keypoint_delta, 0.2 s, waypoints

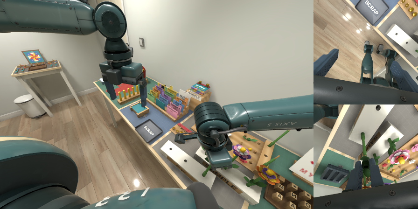R 191 362 161, 36 93 0, -1 0 100, 16. L -99 208 293, 0 100 0, 94 0 -34, 110. Base. Camera 549, 0 62 79, 100 0 0

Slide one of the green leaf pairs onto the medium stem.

R500512500500500504500500495 L500500500
